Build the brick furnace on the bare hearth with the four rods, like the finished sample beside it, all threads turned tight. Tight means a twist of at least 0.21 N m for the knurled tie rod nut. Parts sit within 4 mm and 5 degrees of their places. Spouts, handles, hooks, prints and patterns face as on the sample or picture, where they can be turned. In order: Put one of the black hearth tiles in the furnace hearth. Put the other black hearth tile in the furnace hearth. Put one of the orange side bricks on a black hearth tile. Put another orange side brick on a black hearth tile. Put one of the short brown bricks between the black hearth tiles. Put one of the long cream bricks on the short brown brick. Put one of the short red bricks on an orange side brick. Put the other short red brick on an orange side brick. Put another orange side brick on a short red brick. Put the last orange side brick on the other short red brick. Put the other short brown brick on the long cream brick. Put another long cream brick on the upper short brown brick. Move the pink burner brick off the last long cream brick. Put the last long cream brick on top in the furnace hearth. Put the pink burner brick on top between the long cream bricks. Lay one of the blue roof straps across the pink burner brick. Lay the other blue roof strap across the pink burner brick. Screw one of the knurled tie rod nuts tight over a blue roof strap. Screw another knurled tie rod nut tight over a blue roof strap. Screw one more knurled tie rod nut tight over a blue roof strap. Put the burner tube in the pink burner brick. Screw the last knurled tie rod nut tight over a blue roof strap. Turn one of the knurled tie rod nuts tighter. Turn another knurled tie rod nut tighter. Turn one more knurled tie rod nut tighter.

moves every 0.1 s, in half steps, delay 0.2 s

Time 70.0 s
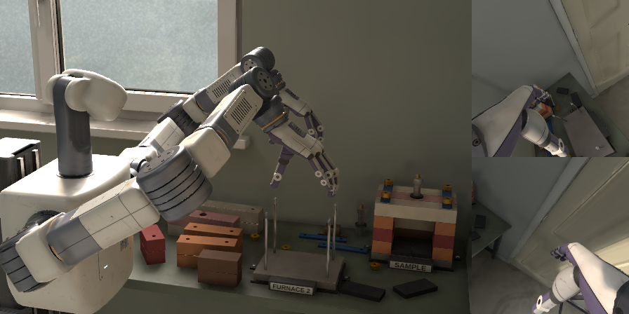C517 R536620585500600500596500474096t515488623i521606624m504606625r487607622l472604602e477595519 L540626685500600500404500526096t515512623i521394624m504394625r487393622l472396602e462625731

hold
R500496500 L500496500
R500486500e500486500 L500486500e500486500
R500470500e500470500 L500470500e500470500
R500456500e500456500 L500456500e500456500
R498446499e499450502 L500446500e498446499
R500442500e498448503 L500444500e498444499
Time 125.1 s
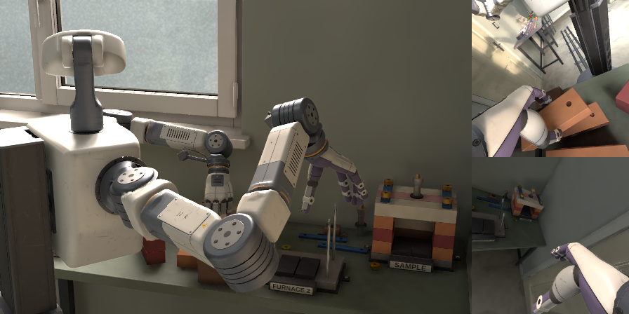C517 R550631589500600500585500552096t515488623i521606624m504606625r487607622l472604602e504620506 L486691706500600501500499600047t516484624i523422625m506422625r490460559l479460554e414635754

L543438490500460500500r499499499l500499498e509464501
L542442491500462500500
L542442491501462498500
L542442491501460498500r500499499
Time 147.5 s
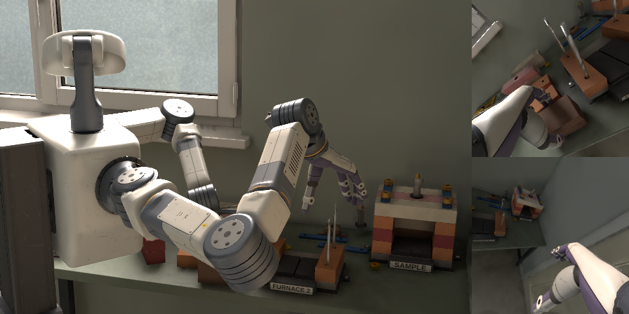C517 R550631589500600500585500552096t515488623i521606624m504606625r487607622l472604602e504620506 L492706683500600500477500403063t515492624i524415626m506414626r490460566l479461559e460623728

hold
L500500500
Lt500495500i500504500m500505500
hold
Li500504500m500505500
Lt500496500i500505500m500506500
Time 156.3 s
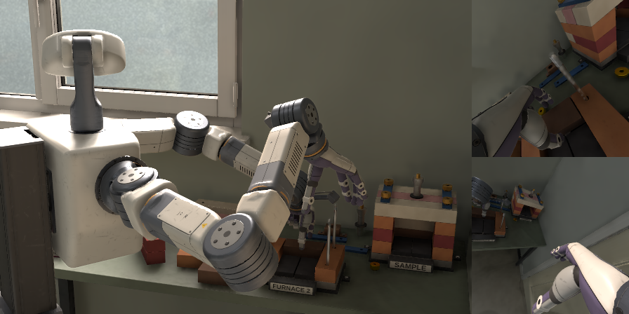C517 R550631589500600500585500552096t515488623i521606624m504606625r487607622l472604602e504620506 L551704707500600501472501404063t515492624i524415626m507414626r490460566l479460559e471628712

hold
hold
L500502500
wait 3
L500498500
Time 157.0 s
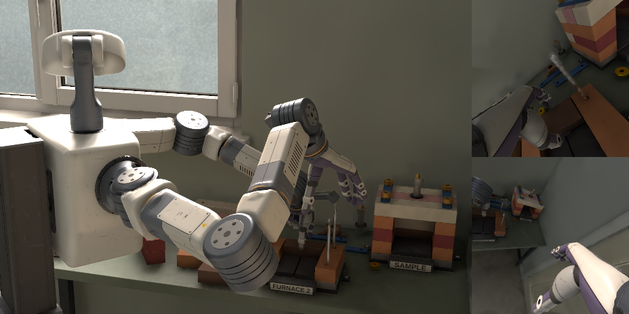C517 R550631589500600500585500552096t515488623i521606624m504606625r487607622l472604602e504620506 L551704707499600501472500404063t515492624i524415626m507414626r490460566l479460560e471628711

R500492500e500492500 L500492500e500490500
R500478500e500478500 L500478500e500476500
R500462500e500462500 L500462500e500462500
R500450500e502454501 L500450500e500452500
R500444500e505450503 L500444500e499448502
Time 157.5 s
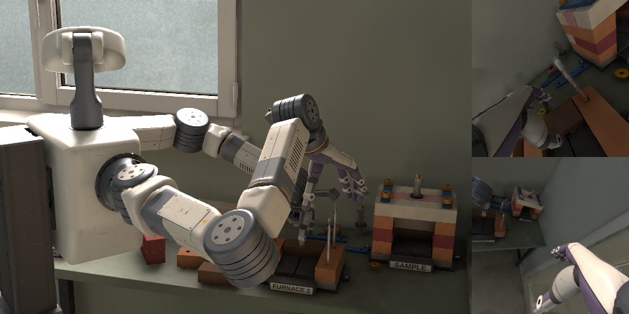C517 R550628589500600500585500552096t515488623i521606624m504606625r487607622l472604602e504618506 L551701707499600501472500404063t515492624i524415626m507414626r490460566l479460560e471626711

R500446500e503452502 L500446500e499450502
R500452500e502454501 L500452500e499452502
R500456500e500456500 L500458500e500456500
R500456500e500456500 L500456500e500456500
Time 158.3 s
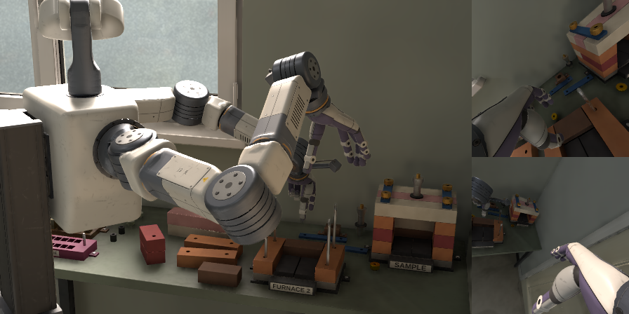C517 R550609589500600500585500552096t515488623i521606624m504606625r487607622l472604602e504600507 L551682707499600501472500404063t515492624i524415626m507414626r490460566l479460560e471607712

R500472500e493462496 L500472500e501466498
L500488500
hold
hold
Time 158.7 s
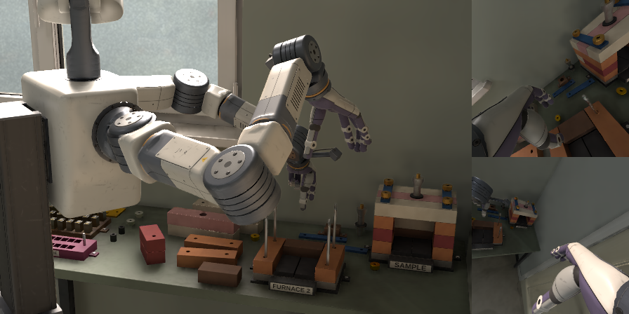C517 R550601589500600500585500552096t515488623i521606624m504606625r487607622l472604602e504592507 L551674707499600501472500404063t515492624i524415626m507414626r490460566l479460560e471599712

hold
hold
hold
L490488512t500502500i500498500m500498500
L477478528
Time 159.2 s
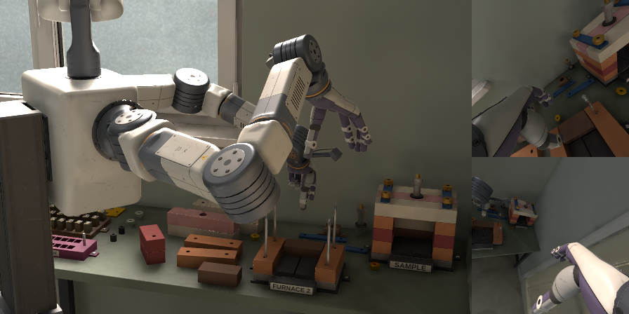C517 R550601589500600500585500552096t515488623i521606624m504606625r487607622l472604602e504591506 L551674707499600501472500404063t515492624i524415626m507414626r490460566l479460560e471599711

L460470550500502500500
Re498500499 L446468568e451462575
L435476581497502501500e440462580
L432488585497502501500
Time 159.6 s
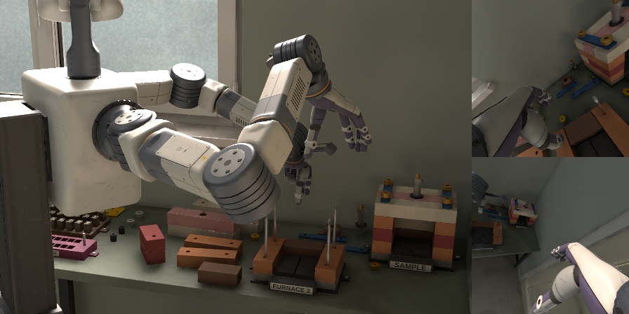C517 R550601589500600500585500552096t515488623i521606624m504606625r487607622l472604602e504591506 L547671711499600501472501404066t515494624i524413626m507413626r490460566l479460560e467595718

L430508585
L434520583500502500500
L434536583500502500500e435506555
L436544580e438510548
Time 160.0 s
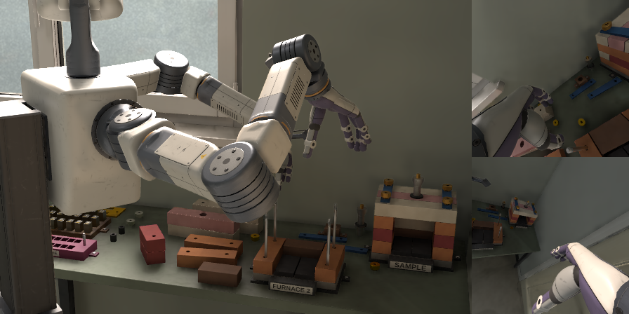C517 R550601589500600500585500552096t515488623i521606624m504606625r487607622l472604602e503591506 L536668726500600500471500404066t515494624i524413626m507412626r490460566l479460560e454590733

L436546580500502500500e435512544
L436546580e435518541
L436546580500504500500e435516537
L436548580e439512532
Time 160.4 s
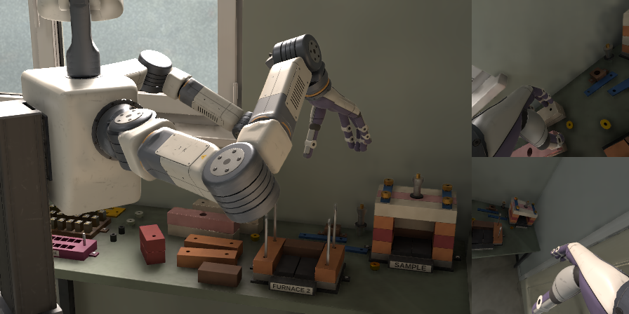C517 R550601589500600500585500552096t515488623i521606624m504606625r487607622l472604602e504591506 L522675742500600500470500405066t515494624i524413626m507412626r490460566l479460560e441592744

L436548580
L436546580500502500500
L438544576
L446542568500502500500
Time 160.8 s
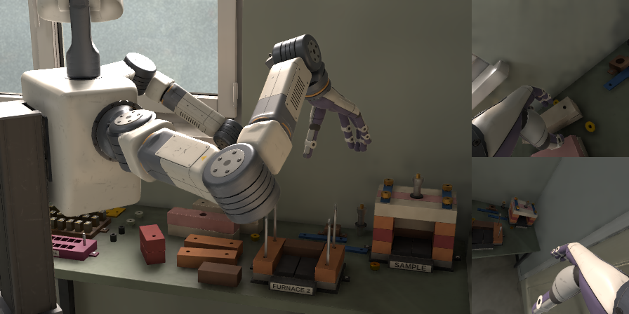C517 R550601589500600500585500552096t515488623i521606624m504606625r487607622l472604602e504591506 L509685758500600500468500405066t515494624i524413626m507412626r490460566l479460560e429595750

L463538545
L483532522e482524502
L496520507e493522500
hold
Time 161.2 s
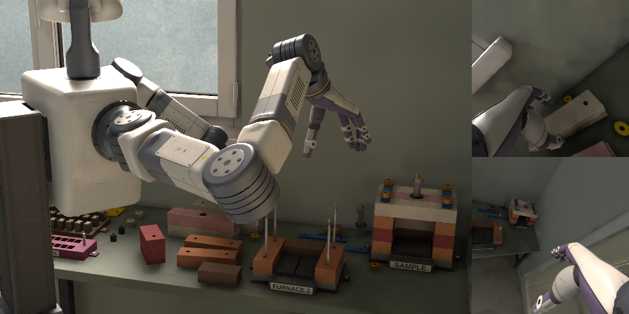C517 R550601589500600500585500552096t515488623i521606624m504606625r487607622l472604602e504591506 L498693773500600499466499406066t515494624i524413626m507412626r490460566l479460560e419600753

hold
hold
L500500500
L500508500
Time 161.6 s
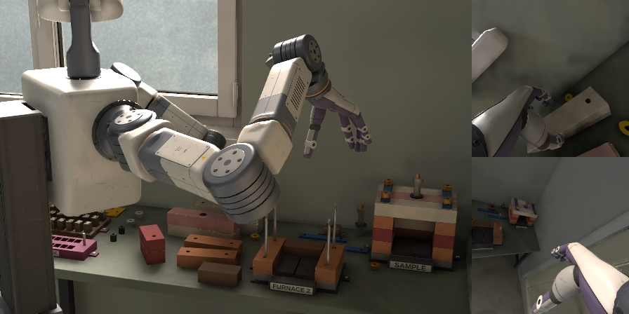C517 R550601589500600500585500552096t515488623i521606624m504606625r487607622l472604602e504591506 L496697774500600500466500406066t515494624i524413626m507412626r490460566l479460560e418602753

L501522498
L501532498
L500534500
L500532500
L500528500
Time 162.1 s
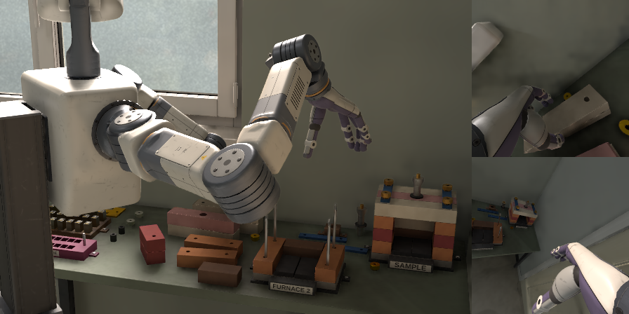C517 R550601589500600500585500552096t515488623i521606624m504606625r487607622l472604602e504591506 L496700774500600500466499406066t515494624i524413626m507412626r490460566l479460560e419605753

L500522500
L500510500
hold
hold
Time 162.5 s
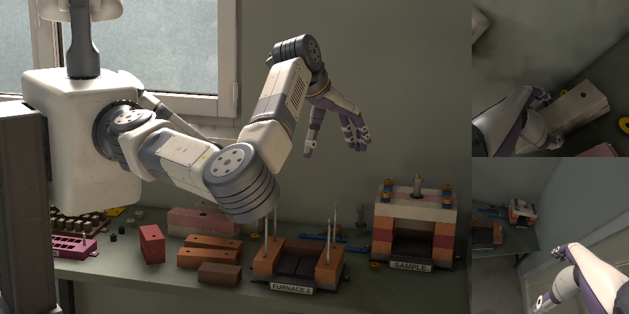C517 R550601589500600500585500552096t515488623i521606624m504606625r487607622l472604602e504591506 L496706774500600500466499406066t515494624i524413626m507412626r490460566l479460560e421608752

L500500500
Lt500495500i500504500m500505500
hold
Lt500495500i500504500m500505500
Lt500496500i500504500m500505500
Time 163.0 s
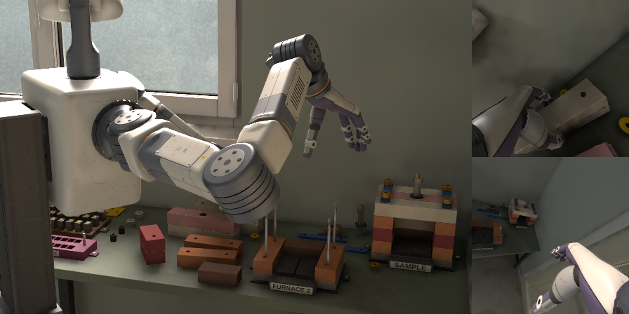C517 R550601589500600500585500552096t515488623i521606624m504606625r487607622l472604602e504591506 L496706774500600500466500406065t515493624i524414626m507413626r490460566l479460560e421608752

Lt500496500i500505500m500506500
Lt500496500i500505500m500506500
Lt500496500i500505500m500500499
Lt501492499i500503499m499504498r500500499
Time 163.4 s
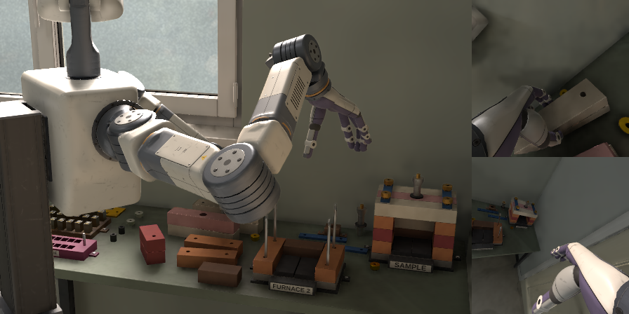C517 R550601589500600500585500552096t515488623i521606624m504606625r487607622l472604602e504591506 L496707774500600500466500406053t515487624i524419626m507420626r490460566l479460560e421608752

Lt502476496i499510499m499512497r500500497l500500498
Lt503462490i498518497m499519495
L500496500t503460488i498520496m500521494r500500497l501500497
L501482498t504459486i498522495m500522493r500500497
L507464493l501499498e495476504
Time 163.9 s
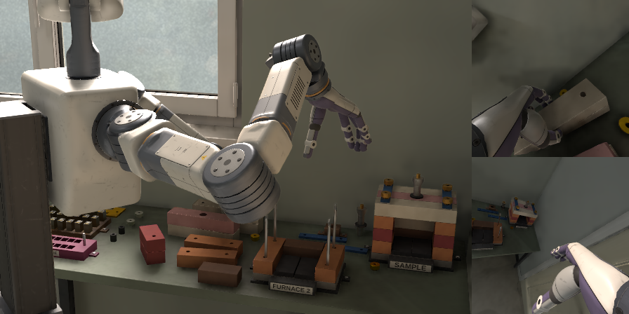C517 R550601589500600500585500552096t515488623i521606624m504606625r487607622l472604602e504591506 L496707774500600500466500406048t515485624i523421625m506422625r490460564l479460558e421608752

L521446475r500500497l500500498e508466503
L536436456l500500498
L549438436500498500500r500499497l500500498
L560440427
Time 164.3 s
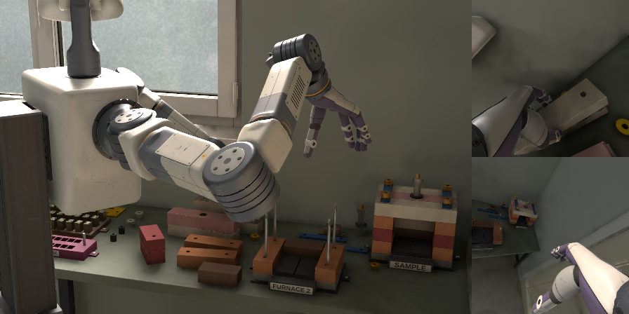C517 R550601589500600500585500552096t515488623i521606624m504606625r487607622l472604602e504591506 L498701772500600500466500406047t515484624i523422625m507422625r490460561l479460555e421605752

L563444422500498500500r500499497l500499498e551480481
L563444422500498500500e556478477
L562444421500498500500e565478471
L559446421r500499499l500499499e564480468
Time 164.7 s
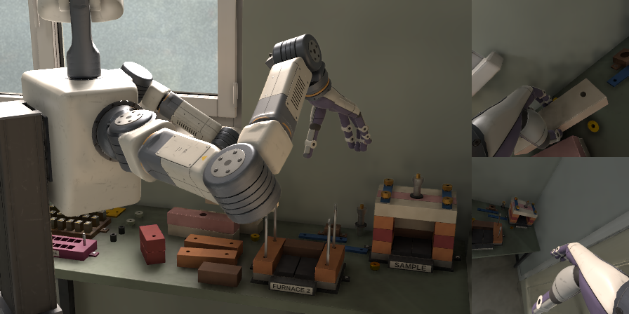C517 R550601589500600500585500552096t515488623i521606624m504606625r487607622l472604602e504591506 L509690759500600500468500405048t515484624i523422625m507422625r490459558l479460553e429601750

L563442422500498500500e558480466
L563444422e561480461
L562444421500496500500e562482457
L560444422e563480451
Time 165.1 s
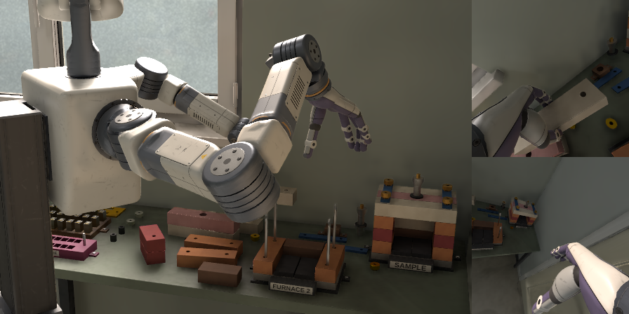C517 R550601589500600500585500552096t515488623i521606624m504606625r487607622l472604602e503591506 L521679743500600500469500405047t515484624i523422625m507422625r490458556l478458551e441597744

L562444421e560482448
L564446420500498500500e563486441
L565454416e563490433
L564464417500498500500e562496428
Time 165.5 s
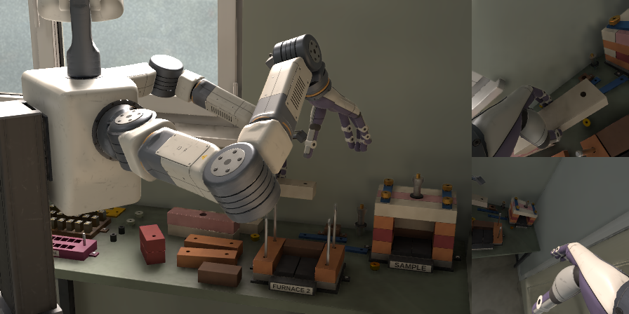C517 R550601589500600500585500552096t515488623i521606624m504606625r487607622l472604602e504591506 L534668728500600500471500404047t515484624i523422625m507422625r490458556l478458551e453593735

L559478424498498499500e557498427
L549496436t503459486r499499499
L530514462500498500500
L513524484
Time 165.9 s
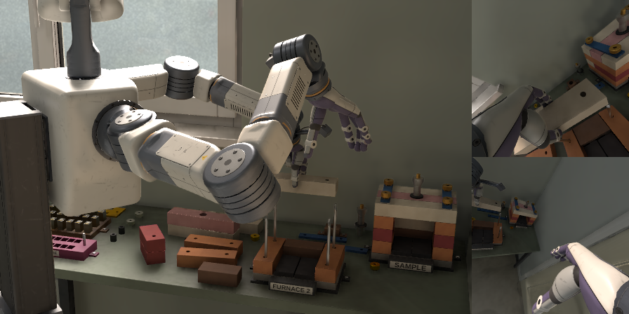C517 R550601589500600500585500552096t515488623i521606624m504606625r487607622l472604602e504591506 L547661711500600499472499404047t515484624i523422625m507422625r490458556l478458551e465592721

L503516499
hold
hold
hold
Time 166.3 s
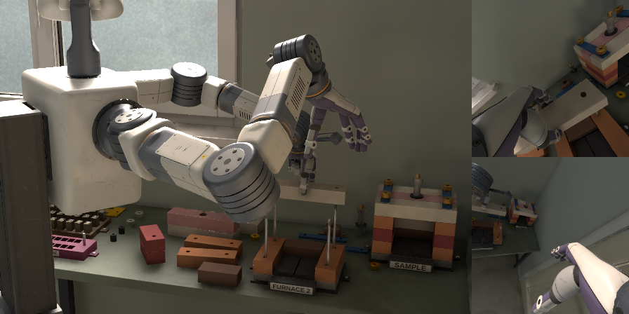C517 R550601589500600500585500552096t515488623i521606624m504606625r487607622l472604602e503591506 L551665706499600499473499404047t515484624i523422625m507422625r490457556l478458551e470595714

hold
hold
L498504499
L498510499501500498500
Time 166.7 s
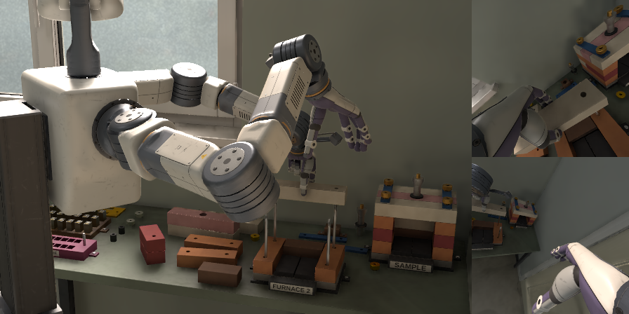C517 R550601589500600500585500552096t515488623i521606624m504606625r487607622l472604602e503590506 L551665706499600499473499404047t515484624i523422625m507422625r490457556l478458551e470595714

L498514499
L501514498
L500520500
L500532500
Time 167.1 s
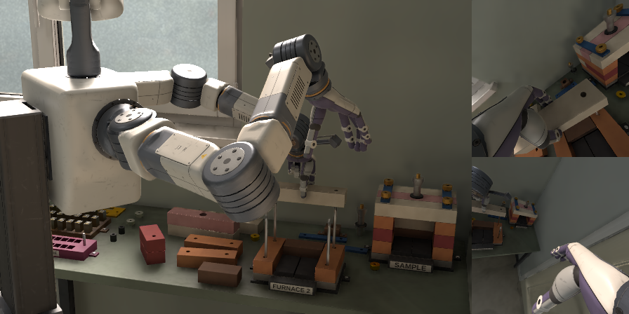C517 R550601589500600500585500552096t515488623i521606624m504606625r487607622l472604602e503591506 L551667706500600500473500404047t515484624i523422625m507422625r490457556l478458551e469596714

L499552502
L500566500
L500574500e505538482
L500572500e502542482
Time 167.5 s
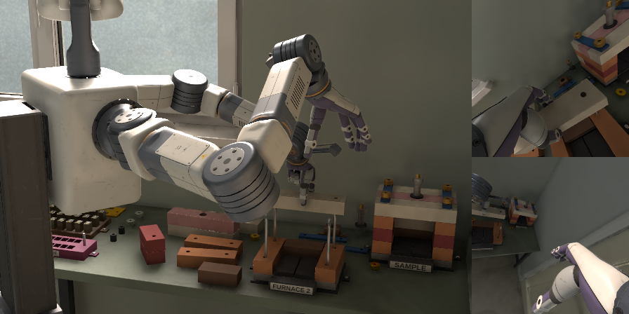C517 R550601589500600500585500552096t515488623i521606624m504606625r487607622l472604602e503590506 L551672706500600500473500404047t515484624i523422625m507422625r490457556l478458551e470600713

L500572500e498556482
L498570499e493568481
L498556499e492560483
L498540499e492546487
